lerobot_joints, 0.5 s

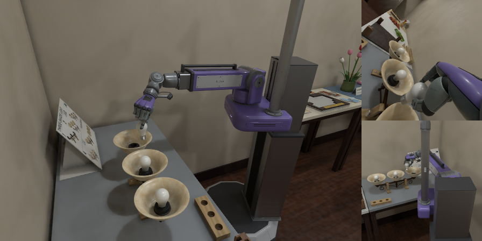R joints -18 93 37 52 -62 -82, 587 333 283, 27 31 -91, 7 94 34, 20, tips 15 17 122, 16 71 123, 7 32 70, -8 29 64, -17 31 57. Torso joints 703. Base. Camera 447 1177 726, -2 -90 -44, -100 2 1
{"j1.pos": -18.3, "j2.pos": 93.1, "j3.pos": 36.8, "j4.pos": 51.8, "j5.pos": -62.0, "j6.pos": -82.1, "grip.pos": 21, "thumb_x.pos": 14.6, "thumb_y.pos": 17.2, "thumb_z.pos": 121.7, "index_x.pos": 15.7, "index_y.pos": 71.4, "index_z.pos": 123.2, "middle_x.pos": 6.7, "middle_y.pos": 32.5, "middle_z.pos": 69.9, "ring_x.pos": -7.7, "ring_y.pos": 28.9, "ring_z.pos": 64.1, "little_x.pos": -17.2, "little_y.pos": 30.6, "little_z.pos": 56.7, "t1.pos": 703.4, "forward.pos": 0.0, "left.pos": 0.0, "turn_left.pos": 0.0}

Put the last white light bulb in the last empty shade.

{"j1.pos": -11.8, "j2.pos": 87.9, "j3.pos": 58.1, "j4.pos": 53.5, "j5.pos": -57.9, "j6.pos": -86.2, "grip.pos": 6, "thumb_x.pos": 16.5, "thumb_y.pos": 38.9, "thumb_z.pos": 116.8, "index_x.pos": 17.9, "index_y.pos": 50.7, "index_z.pos": 119.0, "middle_x.pos": 6.7, "middle_y.pos": 32.6, "middle_z.pos": 70.0, "ring_x.pos": -8.0, "ring_y.pos": 29.1, "ring_z.pos": 62.9, "little_x.pos": -16.6, "little_y.pos": 30.6, "little_z.pos": 57.9, "t1.pos": 703.5, "forward.pos": 0.0, "left.pos": -0.1, "turn_left.pos": 0.0}
